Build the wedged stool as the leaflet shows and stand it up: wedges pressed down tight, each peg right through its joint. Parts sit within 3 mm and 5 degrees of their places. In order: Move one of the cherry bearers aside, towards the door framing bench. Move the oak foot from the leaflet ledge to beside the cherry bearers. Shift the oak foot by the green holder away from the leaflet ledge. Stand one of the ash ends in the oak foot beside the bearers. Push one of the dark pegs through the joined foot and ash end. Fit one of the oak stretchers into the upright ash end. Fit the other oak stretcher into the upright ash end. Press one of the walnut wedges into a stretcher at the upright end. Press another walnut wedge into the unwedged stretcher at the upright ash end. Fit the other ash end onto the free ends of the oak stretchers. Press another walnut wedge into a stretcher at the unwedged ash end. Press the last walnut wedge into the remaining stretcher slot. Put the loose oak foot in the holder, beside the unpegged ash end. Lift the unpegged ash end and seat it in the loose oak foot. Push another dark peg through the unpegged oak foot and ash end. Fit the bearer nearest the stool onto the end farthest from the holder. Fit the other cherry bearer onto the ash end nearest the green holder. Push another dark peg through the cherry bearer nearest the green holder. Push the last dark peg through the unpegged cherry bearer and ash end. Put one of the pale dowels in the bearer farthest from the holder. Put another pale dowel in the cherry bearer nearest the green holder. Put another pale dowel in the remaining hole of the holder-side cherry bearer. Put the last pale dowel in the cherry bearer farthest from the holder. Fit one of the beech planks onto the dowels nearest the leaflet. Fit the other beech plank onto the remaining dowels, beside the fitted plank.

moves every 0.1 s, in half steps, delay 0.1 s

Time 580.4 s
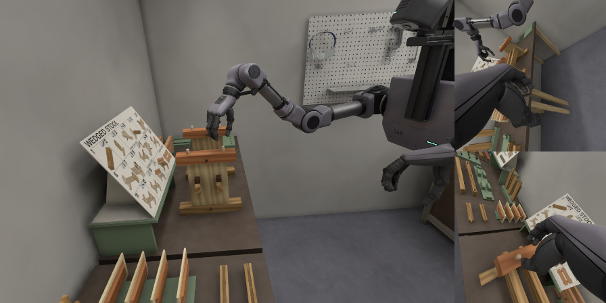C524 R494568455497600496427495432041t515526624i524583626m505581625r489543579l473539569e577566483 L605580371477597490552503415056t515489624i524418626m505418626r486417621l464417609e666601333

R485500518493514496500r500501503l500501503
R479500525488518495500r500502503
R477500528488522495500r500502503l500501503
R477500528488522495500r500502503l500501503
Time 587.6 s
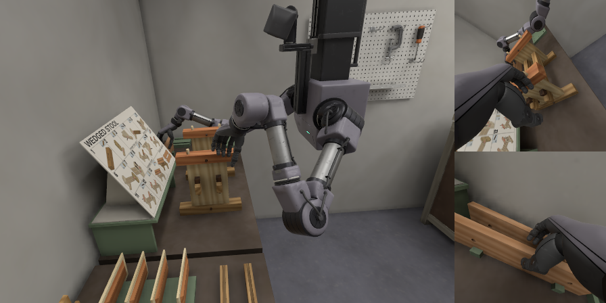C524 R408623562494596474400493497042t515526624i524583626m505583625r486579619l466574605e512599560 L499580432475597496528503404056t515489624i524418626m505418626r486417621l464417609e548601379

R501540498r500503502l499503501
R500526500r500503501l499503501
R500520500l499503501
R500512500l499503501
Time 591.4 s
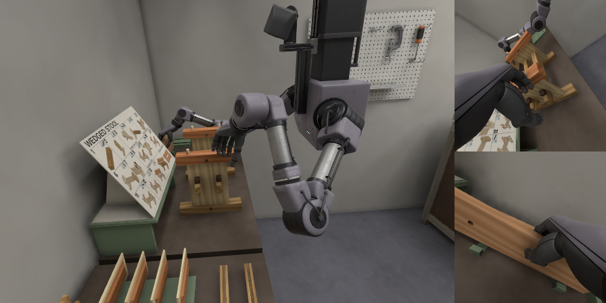C524 R409617563494596474400493497014t517546621i523576628m505575629r487577621l461600604e511596561 L500580432475597496528503404056t515489624i524418626m505418626r486417621l464417609e548601379

R498404506r500497500
R498400506
R499398507
R499402507
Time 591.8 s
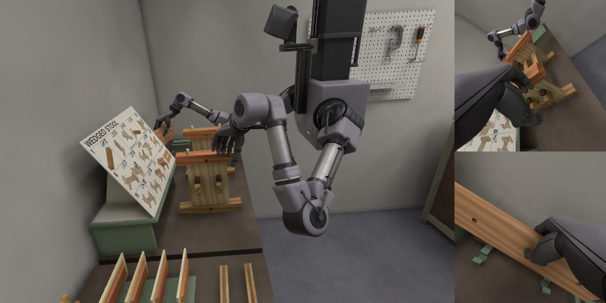C524 R409597564494596474400493498013t518546621i523576628m505574629r487575621l461600604e507586561 L500580432475597496528503404056t515489624i524418626m505418626r486417621l464417609e548601379

R499410504
R499434504
R499460502
R499480502
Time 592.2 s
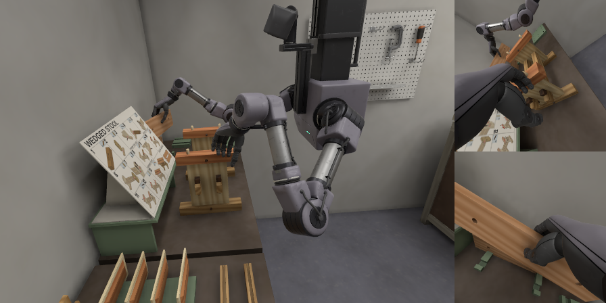C524 R409583565494596474400493498013t518546621i523576628m505574629r487575621l461600604e504577561 L499580432475597496528503404056t515489624i524418626m505418626r486417621l464417609e548601379

R500490500
hold
hold
R499488507499500507500
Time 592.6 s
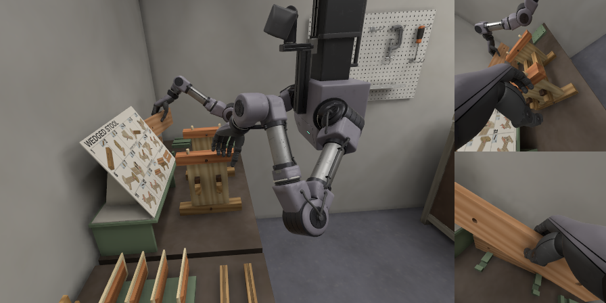C524 R409582565494596474400493497013t518546621i523576628m505574629r487575621l461600604e504577561 L500580432475597496528503404056t515489624i524418626m505418626r486417621l464417609e548601379

R498478514500498513500
R499464526498494522500
R502450535498492530500
R506440539500492534500
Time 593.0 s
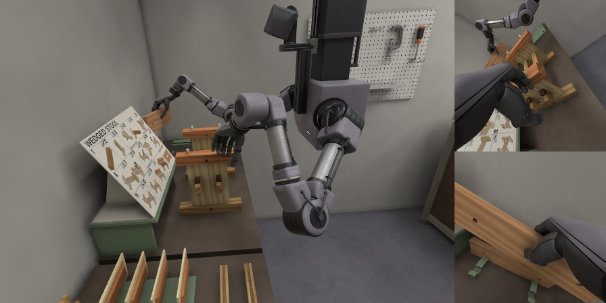C524 R408575570480594472403478494013t518546621i523576628m505574629r487575621l461600604e506580567 L499580432475597496528503404056t515489624i524418626m505418626r486417621l464417609e548601379

R512436536502492535500
R517432533502490538500
R521434528503488537500
R529434522505488535500
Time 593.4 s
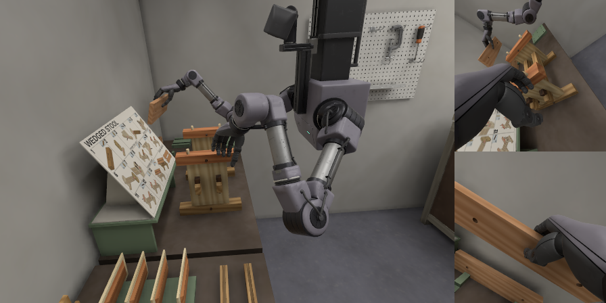C524 R411561577457586472413452486013t518546621i523576628m505574629r487575621l461600604e510585577 L500580432475597496528503404056t515489624i524418626m505418626r486417621l464417609e548601379

R534434515506488534500
R539434509507488535500
R541436503509486533500
R548436496511484533500
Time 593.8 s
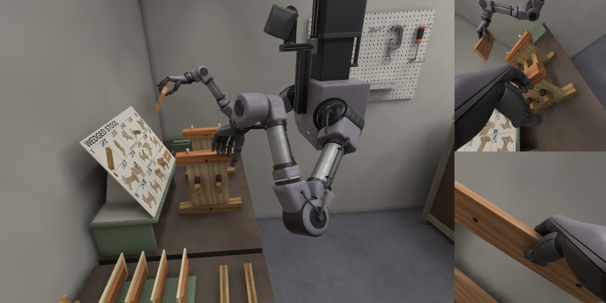C524 R419547579439575472430433475013t519546621i523576628m505573629r487574621l461600604e515588586 L500580432475597496528503404056t515489624i524418626m505418626r486417621l464417609e548601379

R553438490511484533500
R557446482511484530500
R560448475514482530500
R562456466512480529500
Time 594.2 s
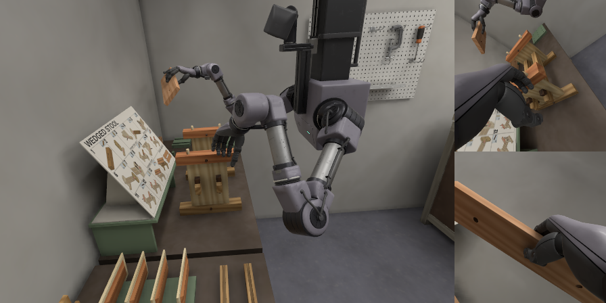C524 R431534575427561471451423460013t519546621i523576628m505573629r487574621l461600604e522590596 L500580432475597496528503404056t515489624i524418626m505418626r486417621l464417609e548601379

R557466457509478526500
R538488443503476521500
R517510430493474515500
R497528419484470510500
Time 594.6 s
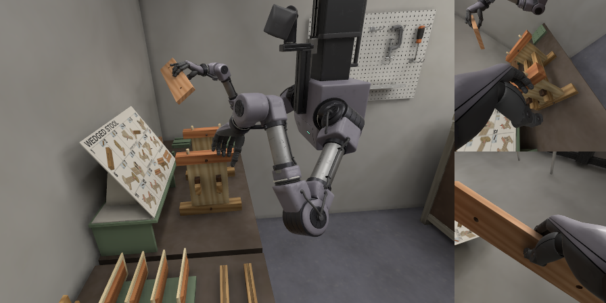C524 R440531562424550459472417451013t519546621i523576628m505573629r487574621l461600604e526594598 L500580432475597496528503404056t515489624i524418626m505418626r486417621l464417609e548601379

R487536413479470506500
R484538416475472505500
R487538419472474505500
R492534425472478502500
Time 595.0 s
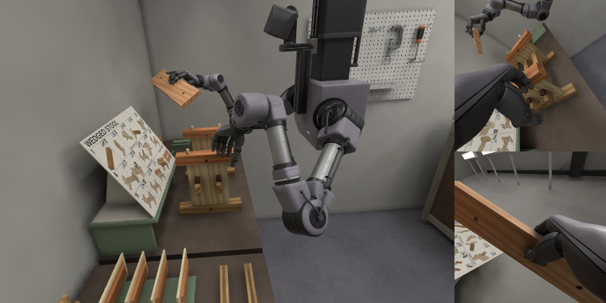C524 R438539542433537436485409462013t519546621i523576628m505573629r487574621l461600604e525604586 L499580432475597496528503404056t515489624i524418626m505418626r486417621l464417609e548601379

R495530431472480502500
R497520451479486503500
R497512469486490501500
hold
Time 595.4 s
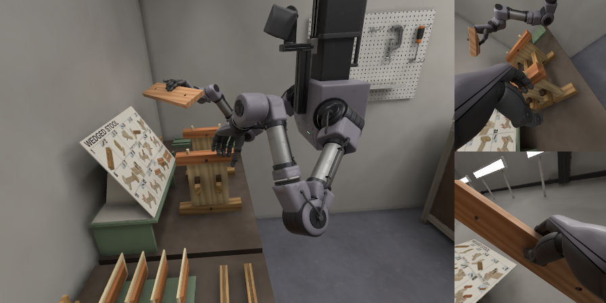C524 R437544530440525424490403476013t519546622i523575628m505573629r487574621l461600604e525610577 L500580432475597496528503404056t515489624i524418626m505418626r486417621l464417609e548601379

R500500497
R500498500
hold
hold
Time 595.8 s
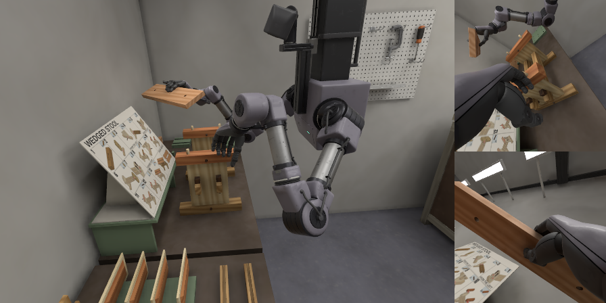C524 R437544530441525423490403476013t519546622i523576628m505573629r487574621l461600604e525611577 L500580432475597496528503404056t515489624i524418626m505418626r486417621l464417609e548601379

B498505496
B495515489
B491526480
B488536473
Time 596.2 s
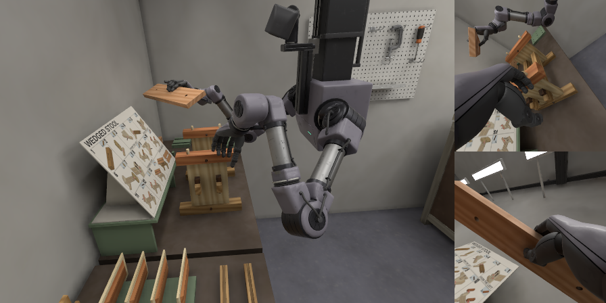C524 R440544529439525425489403476013t519546621i523575628m505573629r487574621l461600604e530610573 L500580430475597497525503403056t515489624i524418626m505418626r486417621l464417609e546601375

B485544466
B483552460
B481556458
B480560455
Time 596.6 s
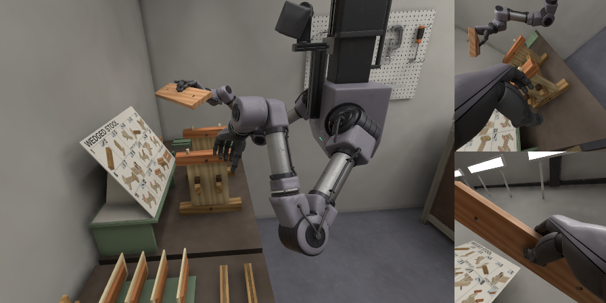C524 R453544526430525433487403478013t519546622i523576628m505573629r487574621l461600604e548611559 L501580420475597500513503401056t515489624i524418626m505418626r486417621l464417609e540601361

B480562453
B480563452
B481561453
B483555458
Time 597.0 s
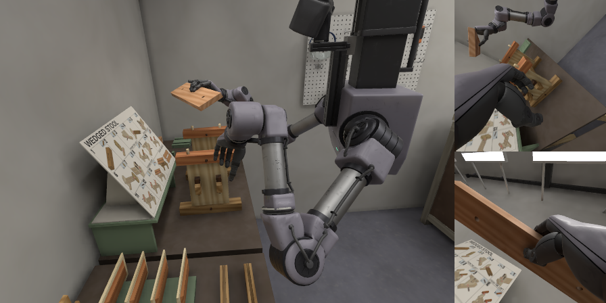C524 R469544519421525444484403480013t519546622i523575628m505573629r487574621l461600604e567611539 L500580407475597503499503400056t515489624i524418626m505418626r486417621l464417609e531601343

B484549462
B486542467
B488534474
B491526481
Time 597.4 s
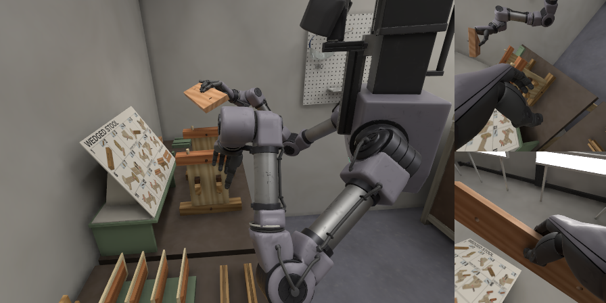C524 R479544513416525452482403482013t519546622i523576628m505573629r487574621l461600604e578611523 L498580399476597506488503401056t515489624i524418626m505418626r486417621l464417609e522601332

B495515489
hold
hold
hold
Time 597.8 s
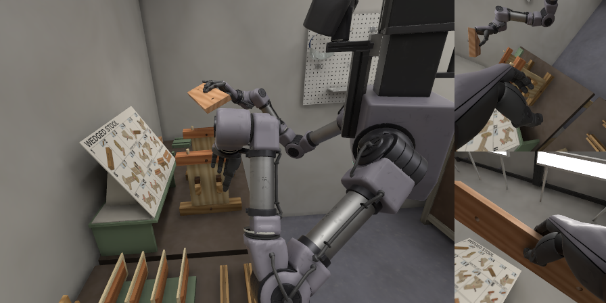C524 R480544512415525454481403482013t519546622i523575628m505573629r487574621l461600604e580611519 L498580397476597507486503401056t515489624i524418626m505418626r486417621l464417609e520601330

hold
hold
hold
R502506491503498503500 L501486496
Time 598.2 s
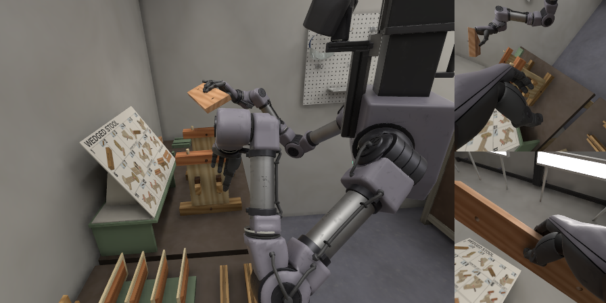C524 R480544512415525454481403482013t519546622i523575628m505573629r487574621l461600604e580611519 L498580397476597507486503401056t515489624i524418626m505418626r486417621l464417609e521601330

R507518480506494508500 L505470488
R511536459508490515500 L512446476499502502500
R516548443510486522500 L520426467
R519554430508486528500 L526416462500500500500
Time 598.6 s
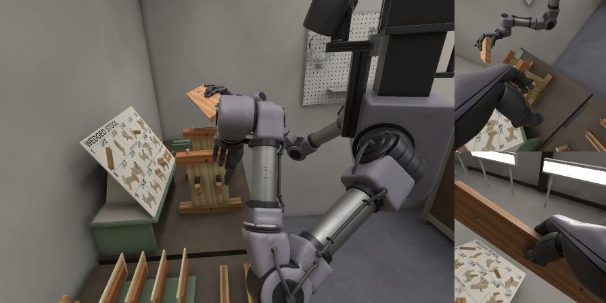C524 R483551504416520450492403475013t519546621i523575628m505573629r487574621l461600604e583616516 L501569393475597506485503401056t515489624i524418626m505418626r486417621l464417609e518589322

R523552426504488532500 L531420463
R525544430497490534500 L526440472501498498500
R524536437492494535500 L517464483
R521530447489502532500 L509484492
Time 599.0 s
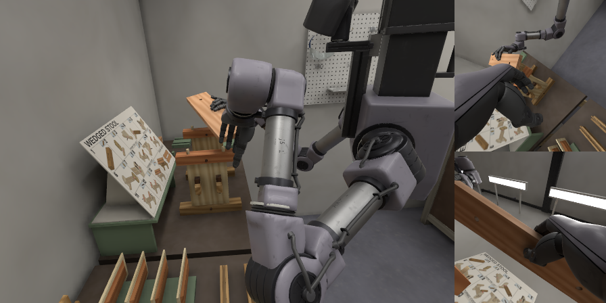C524 R488561488417498445518405476013t519546621i523575628m505573629r487574621l461600604e589626506 L506556386475597506486503401056t515489624i524418626m505418626r486417621l464417609e519575313

R515524458487508528500
R488520480485514518500
R457520498484520507500
R427522509484524497500
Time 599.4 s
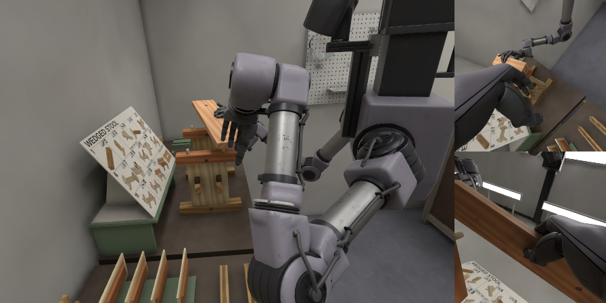C524 R485566483413480456530406484013t519546621i523576628m505573629r487574621l461600604e590631495 L507555386476597506486503401056t515489624i524418626m505418626r486417621l464417609e519574313

R412524515486526491500
R410530514489522488500
R421532510492518488500
R442528507
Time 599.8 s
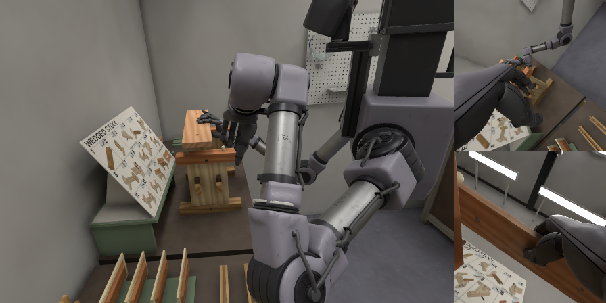C524 R467573487405484473520403488013t519546621i523575628m505572629r487574621l461600604e581628487 L507555386476597506486503401056t515489624i524418626m505418626r486417621l464417609e519574313

R466520503498504496500
R485510503
hold
R499498502
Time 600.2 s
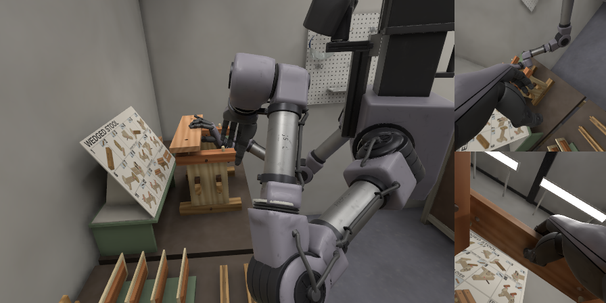C524 R462576487404485475518402489013t519546621i523575628m505572629r487574621l461600604e578627487 L507555386476597506486503401056t515489624i524418626m505418626r486417621l464417609e519574313

hold
hold
hold
hold
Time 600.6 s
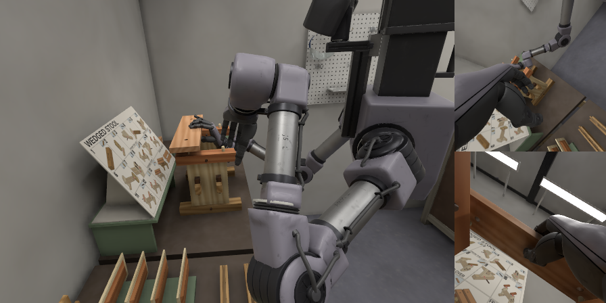C524 R462576487404486475518402489013t519546621i523575628m505572629r487574621l461600604e578627487 L507555386476597506486503401056t515489624i524418626m505418626r486417621l464417609e519574313

hold
hold
R499498502
R497502500
R497506500502500501500
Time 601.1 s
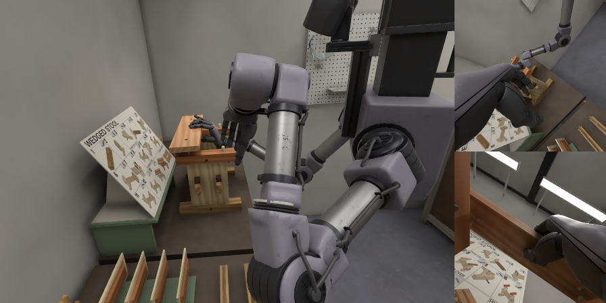C524 R462576487404486474518402489013t519546621i523575628m505572629r487574621l461600604e578627487 L507555386476597506486503401056t515489624i524418626m505418626r486417621l464417609e519574313

R499508502
R499506502
R499506502502498501500
R498506499
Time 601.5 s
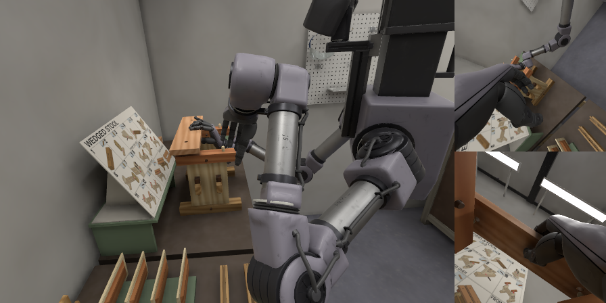C524 R462578487405485474518402488013t519546621i523575628m505572629r487574621l461600604e579627488 L507555386476597506486503401056t515489624i524418626m505418626r486417621l464417609e519574313

hold
R500500500
R499502502
R499504502
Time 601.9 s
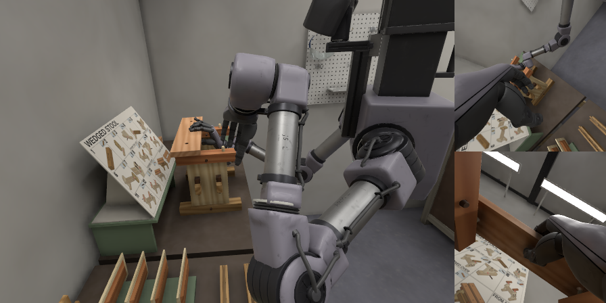C524 R462579487405485474519403488013t519546621i523575628m505572629r487574621l461600604e579627488 L507555386476597506486503401056t515489624i524418626m505418626r486417621l464417609e519574313

R498506499
R498508499
R500508500
R499508502
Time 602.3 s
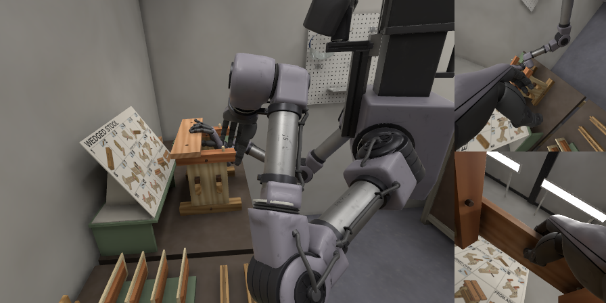C524 R462581487405485474519403488013t519546621i523575628m505572629r487574621l461600604e579627488 L507555386476597506486503401056t515489624i524418626m505418626r486417621l464417609e519574313

R499508502
R500508500
R498508499
R497508500
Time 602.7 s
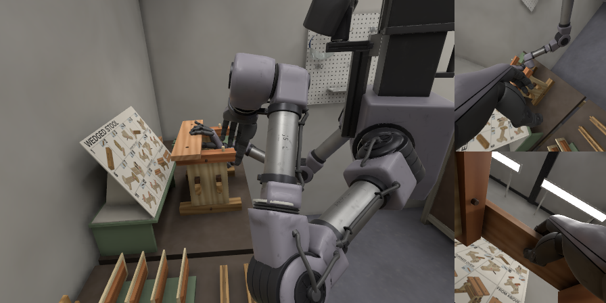C524 R462583487405485474519403488013t519546621i523575628m505572629r487574621l461600604e579627488 L507555386476597506486503401056t515489624i524418626m505418626r486417621l464417609e519574313

R497510500
R500498500500500500500
R500494500499498504500
hold
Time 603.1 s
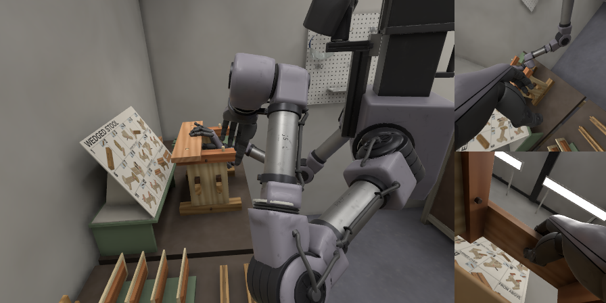C524 R462584487404488474516402487013t519546621i523576628m505573629r487574621l461600604e580627488 L507555386476597506486503401056t515489624i524418626m505418626r486417621l464417609e519574313

hold
R498494499500500503500
hold
Rt500517492i499494500m500495499r500501501
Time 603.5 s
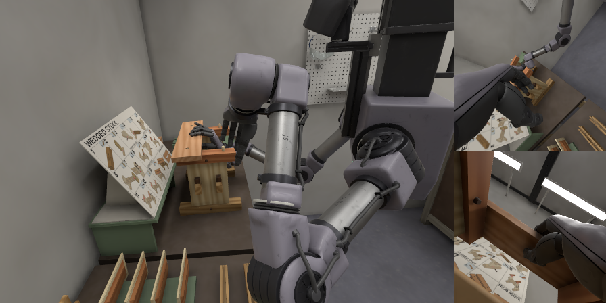C524 R462584488404486474517402487013t519546621i523576628m505573629r487574621l461600604e580627488 L507555386476597506486503401056t515489624i524418626m505418626r486417621l464417609e519574313

Rt494485501i501507500m500510500r499509501l499502499
Rt493487500i501510500
R499498502t493487499i501510499m500510500
R499504502t496484500i500502500m500504500
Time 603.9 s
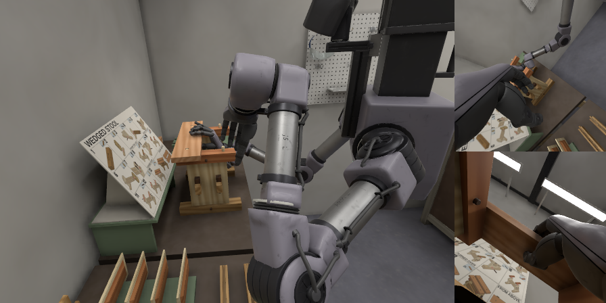C524 R462583487405485474518403487032t514535622i524583628m505581629r486582622l460602603e579627488 L506555386476597506486503401056t515489624i524418626m505418626r486417621l464417609e519574313

Rt501490502i500498499m500501498
Rt503496503i500499499
Rt503502502m500500498
Ri500500499
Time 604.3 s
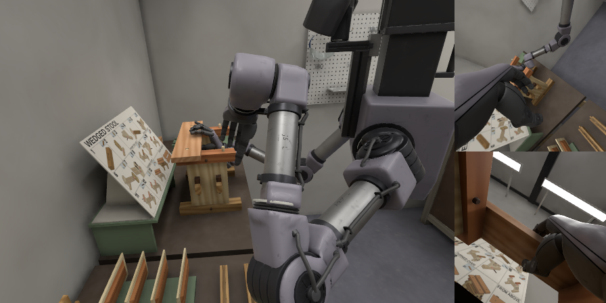C524 R461583488405486474518402487044t514524624i524583626m505583627r486583622l460602603e579627488 L506555386476597506486503401056t515489624i524418626m505418626r486417621l464417609e519574313

Rm500500499
hold
hold
R511502499
R524502499
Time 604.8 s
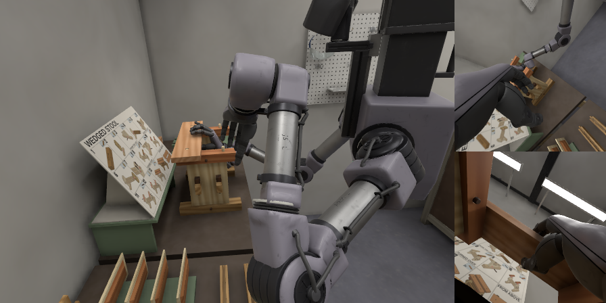C524 R462584488405486474518402487042t515526624i524583626m505583626r486583622l460602603e580628488 L506555386476597506486503401056t515489624i524418626m505418626r486417621l464417609e519574313

R543504499
R557506501
R565506500
R562506500
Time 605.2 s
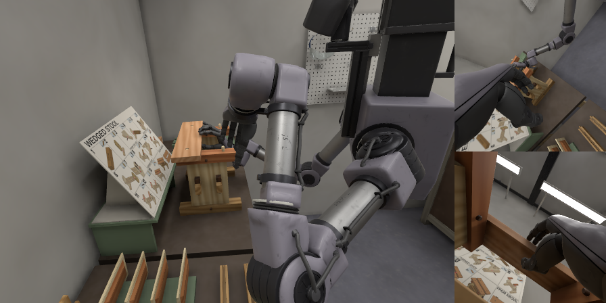C524 R474585488405486474518402487042t515526624i524583626m505583626r486583622l460602603e591633488 L507555386476597506486503401056t515489624i524418626m505418626r486417621l464417609e519574313

R547504500
R530502499
R514500499
hold
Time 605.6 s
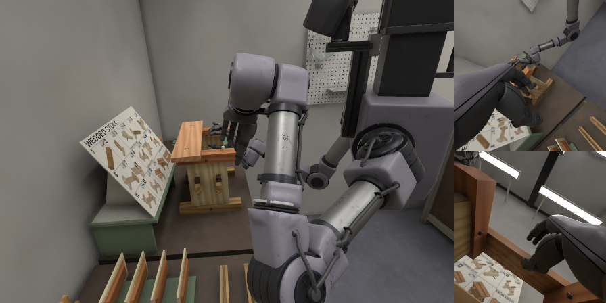C524 R481586487405486474518402487042t515526624i524583626m505583626r486583622l460602603e598636488 L507555386476597506486503401056t515489624i524418626m505418626r486417621l464417609e519574313

hold
hold
Rt500505500i501510500m500512500r499512500
Rt500511500
Ri501509499m500510499r499510500
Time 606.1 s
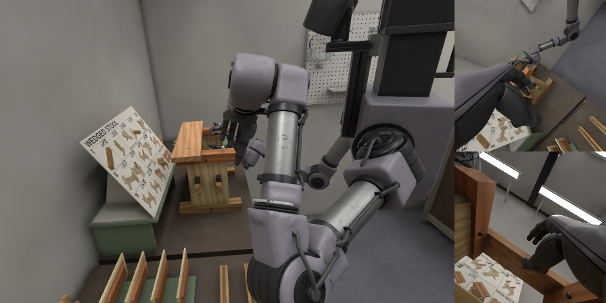C524 R481586487405486474518403487045t515529624i524589626m505589626r485590622l460602603e598636488 L507555386476597506486503401056t515489624i524418626m505418626r486417621l464417609e519574313

Ri500505499
Ri500503500
Rm500501500
hold
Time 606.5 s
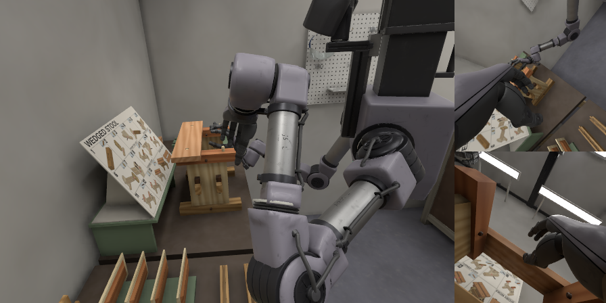C524 R481586487405486474518403487044t515537624i525596626m505596625r485596622l460602603e598636488 L507555386476597506486503401056t515489624i524418626m505418626r486417621l464417609e519574313

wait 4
R500502500
hold
hold
hold
R500488500500498500500
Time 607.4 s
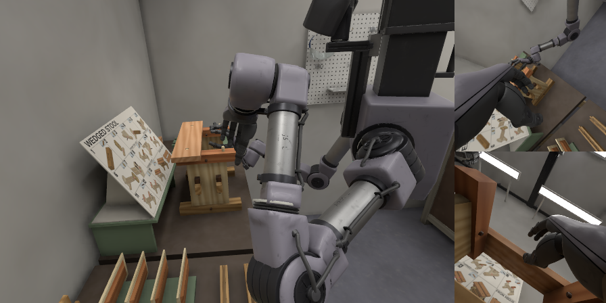C524 R481586487405486474518403487044t515537624i525596626m505596625r485596622l460602603e598636488 L507555386476597506486503401056t515489624i524418626m505418626r486417621l464417609e519574313

R500474500501498498500
R500450503504496495500
R502430507504496495500
R507420514503498497500
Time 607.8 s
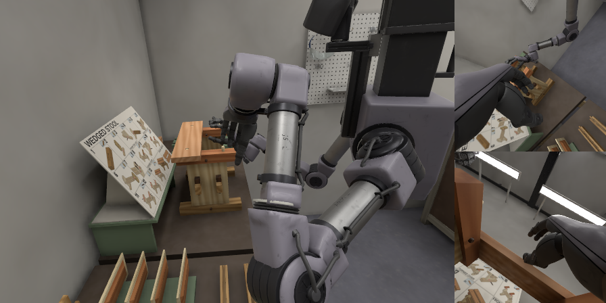C524 R481576488405489471516402486044t515537624i525596626m505596625r485596622l460602603e595635490 L507555386476597506486503401056t515489624i524418626m505418626r486417621l464417609e519574313

R513418519501498496500
R520438535502496491500
R527460552506494487500
R534484568508490481500
